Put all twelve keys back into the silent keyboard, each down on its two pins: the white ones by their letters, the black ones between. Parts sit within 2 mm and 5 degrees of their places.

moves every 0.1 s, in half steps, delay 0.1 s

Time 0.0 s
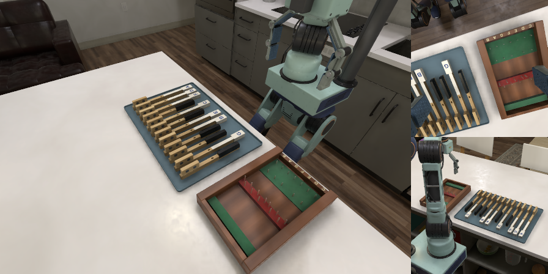C546 R551561361500600499551500414138e592488440

hold
B500503500
B499509500
B499516500
B499519500
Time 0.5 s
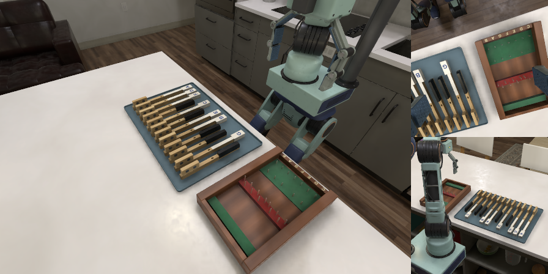C546 R553561359500600499551499414138e593488438

B499516500
hold
hold
hold
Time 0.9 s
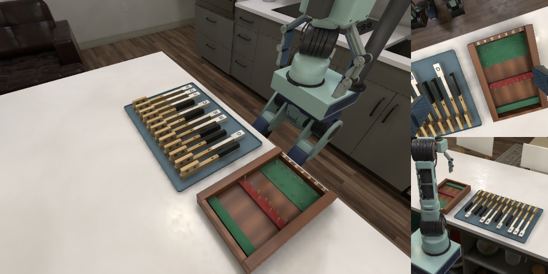C546 R556561355500600500551500414138e596488433

hold
hold
hold
R479504512500498500460
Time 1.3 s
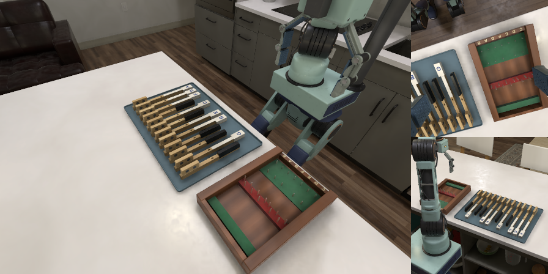C546 R556561355500600499551500414138e596488434

R454510526500494500460
R430516543500492500460
R418520553500490500460
R416520561500488500460
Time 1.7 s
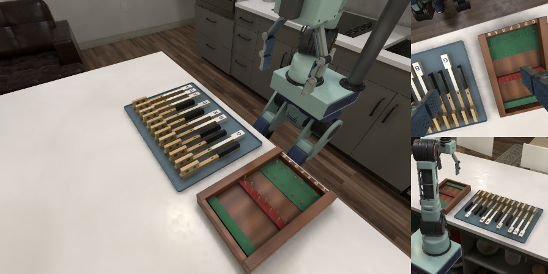C546 R544563362500600499555499416107e595488434

R418522567500488500460
R423520571500490500460
R427520576502490501460
R432520580502488501460
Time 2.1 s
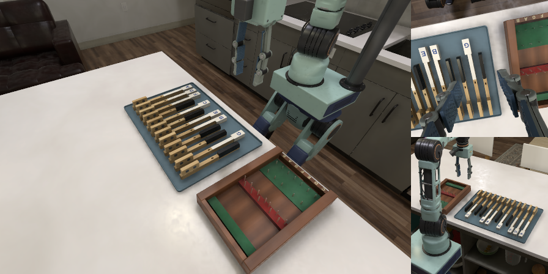C546 R526568377501600499562499421048e592489435

R434522584501488503500
R440522586501490503500
R447520590502490501500
R451520590500490500500
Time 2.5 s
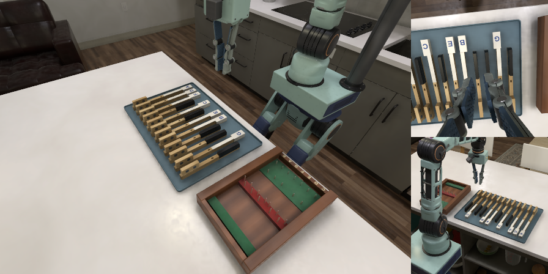C546 R513573395500600500568500427016e590489436

R460518585500490500500
R471514573502490501500
R478512558
R485508539502496501500
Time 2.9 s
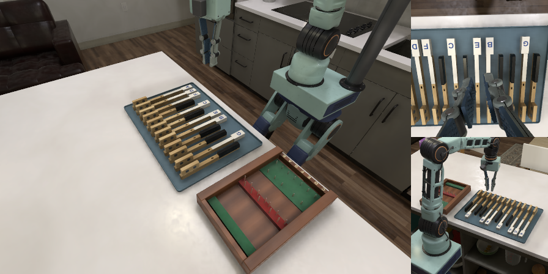C546 R505576413500600500573499432016e587489438

R490504524
R496502512
hold
hold
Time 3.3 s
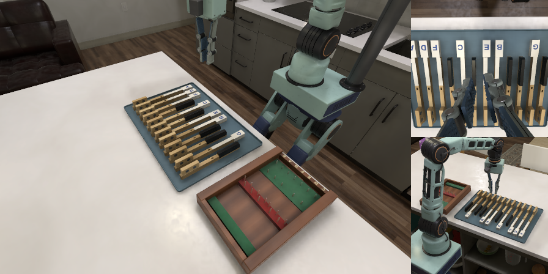C546 R503577418500600500574500433016e586489438

hold
R479516492499502502500
R454534484499506502500
R433550478499512502500
R418560475496514503500
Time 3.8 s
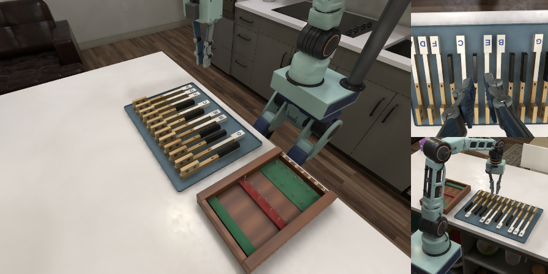C546 R498581416500600500573500432016e582490436

R413564473496516504500
R411564472497516505500
R411566472497516505500
R413570473497516505500
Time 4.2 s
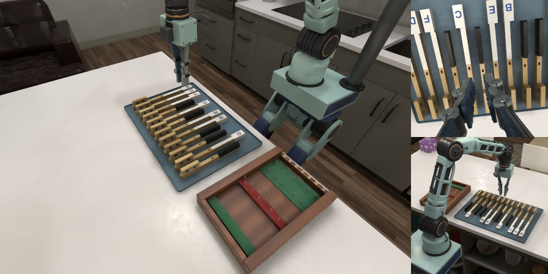C546 R480594410498600498565500424016e564498427

R419570474496514507500
R429570476496512507500
R446564482498508504500e452548476
R465554489e465538481
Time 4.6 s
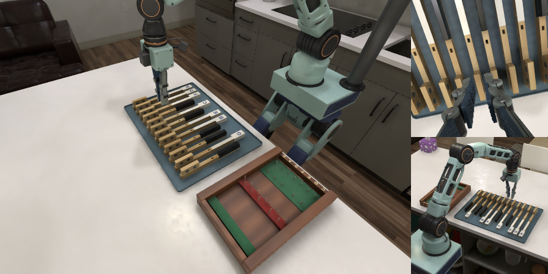C546 R463609405495600497556500417016e548510420

R481540493
R494526499
R500512500
R500504500499500502500
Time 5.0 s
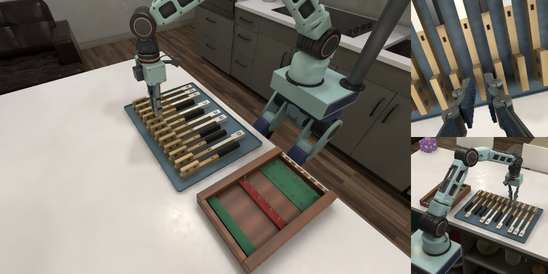C546 R458619403494600497555500417016e542516417

hold
hold
R500512500500500500505
R498524499
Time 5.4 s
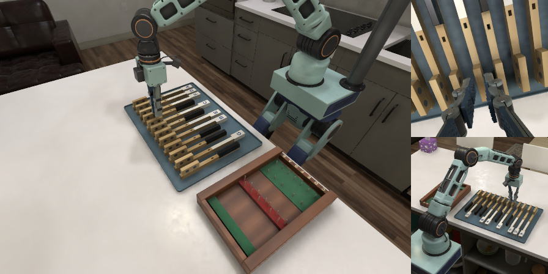C546 R458619403494600496555500417016e543516418

R498530499
R500528500
R500520500497500501500
R500512500
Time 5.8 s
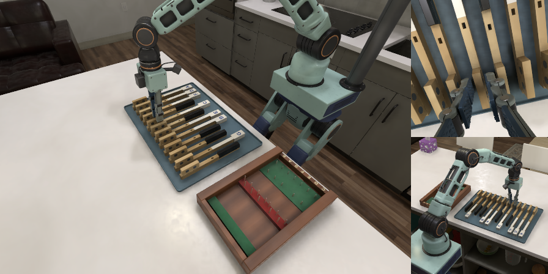C546 R457625403494600496555500417021e541518417

R500506500500500500500
hold
R500500500
hold
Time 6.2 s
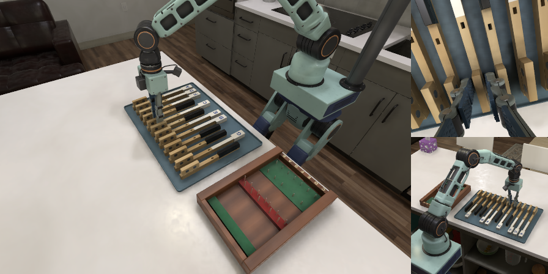C546 R457627403494600496555500417021e540519417

hold
hold
R500500500500500500479
hold
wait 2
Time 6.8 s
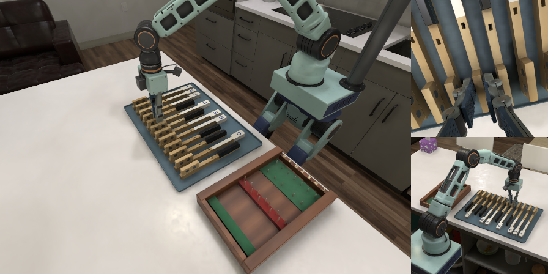C546 R457627403494600496555500417012e540519417

hold
hold
R500486500
R500462500
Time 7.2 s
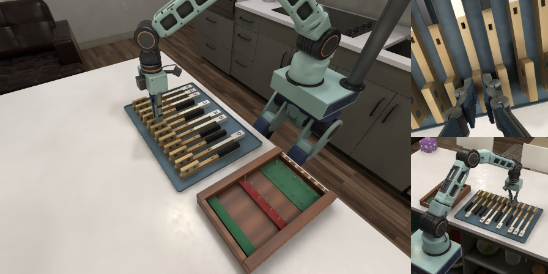C546 R457627403494600496555500417011e540519417

R506434492
R516414477
R528416456
R543442434
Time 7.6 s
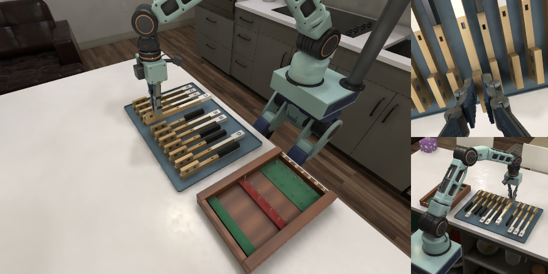C546 R459614401493600495555500417011e545514418

R557466417
R563482408
R562494410
R559500411
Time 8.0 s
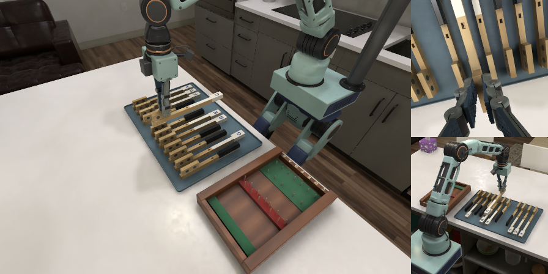C546 R470605384493600496555500417011e555508413

R562500410
R562498410e534500463
R561500408
R561500408
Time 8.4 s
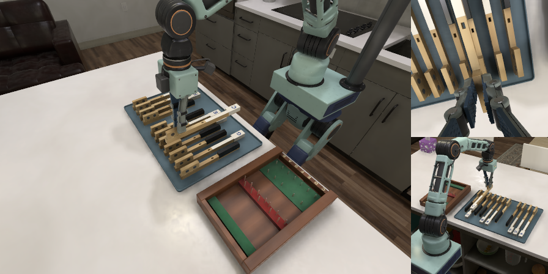C546 R484605364493600496555500417011e562507406

R563500408
R562500410
R562500410
R561500408
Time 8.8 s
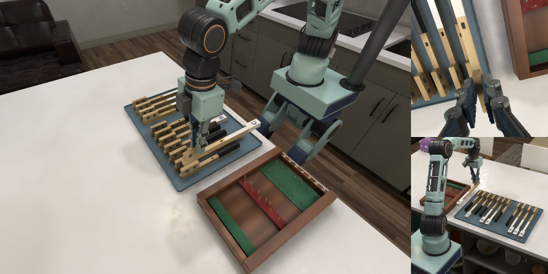C546 R498605344493600496555500417011e568509399

R563500408
R562500410
R562500410
R560500409500502500500
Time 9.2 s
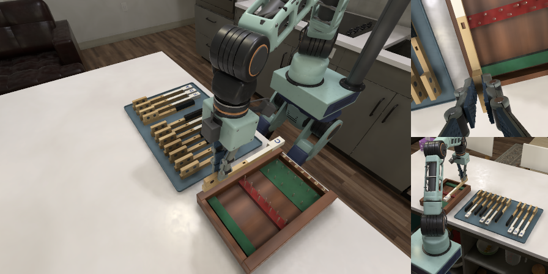C546 R511605324494600496555500417011e573513390

R560502409
R559504413
R551506425
R542510438
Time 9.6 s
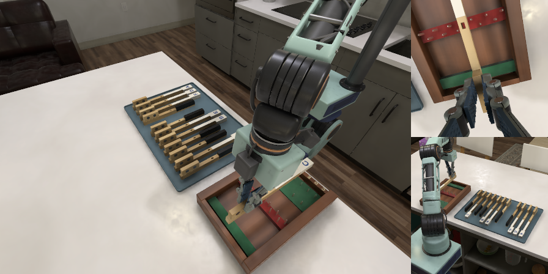C546 R525605305494600496554501416011e576521380

R528514456
R518514473
R508510488
R502504496
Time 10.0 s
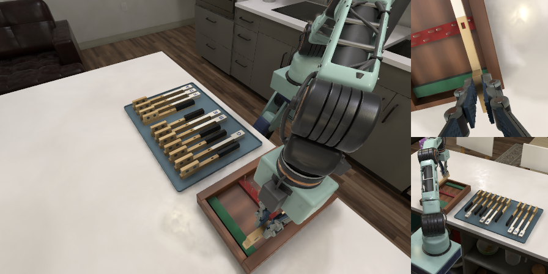C546 R532608294494600496554500416011e577529374

hold
hold
hold
R504500502
R510500503500498500500
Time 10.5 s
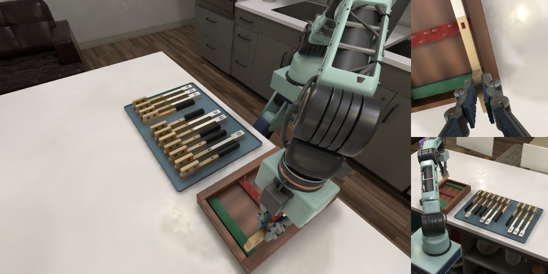C546 R532608294494600496554500416011e577529374

R508502502
R504508502
R500518500
R500524500
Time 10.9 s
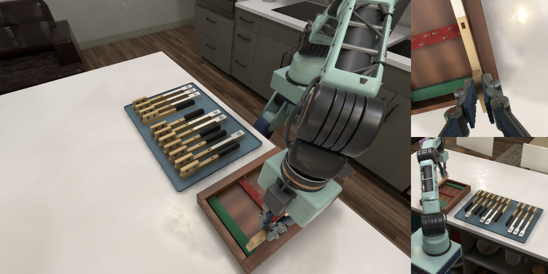C546 R533610294494600496555500417011e578528375

R500526500
R500526500
R500524500
R500520500
